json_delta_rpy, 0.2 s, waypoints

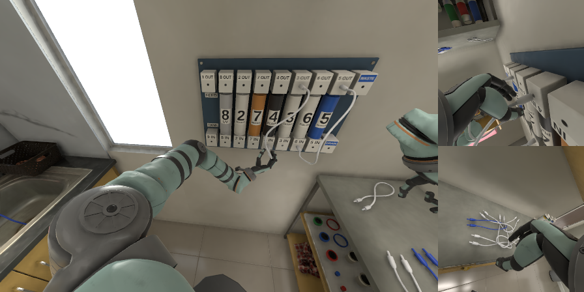R 554 -190 1165, 4 0 -100, -14 -99 0, 27, tips 13 12 104, 13 66 106, 6 37 62. L 609 222 1077, 59 11 80, -53 80 28, 25, tips 13 -20 104, 18 -58 106, 4 -58 105. Base. Head 40 36. Camera 76 57 1508, 60 52 -61, 64 -77 -2

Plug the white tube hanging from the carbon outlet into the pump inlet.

{"right": {"position": {"x": 0.8, "y": 0.2, "z": -0.4}, "rotation": {"roll": -0.2, "pitch": -0.5, "yaw": -0.4}, "grip": 0.34, "thumb": {"thumb_x": -0.1, "thumb_y": -1.0, "thumb_z": 0.7}, "index": {"index_x": 0.0, "index_y": -0.1, "index_z": 0.0}, "middle": {"middle_x": 0.0, "middle_y": 0.1, "middle_z": -0.8}}, "left": {"position": {"x": 2.1, "y": 1.0, "z": 2.3}, "rotation": {"roll": 0.0, "pitch": -0.2, "yaw": -0.2}, "grip": 0.33, "thumb": {"thumb_x": 0.0, "thumb_y": -0.5, "thumb_z": 0.1}, "index": {"index_x": 0.0, "index_y": -0.2, "index_z": -0.1}, "middle": {"middle_x": 0.0, "middle_y": -0.4, "middle_z": 0.1}}, "base": {"forward": -0.3, "left": 0.7, "turn_left": 0.0}, "head": {"pan": 0.0, "tilt": 0.2}}
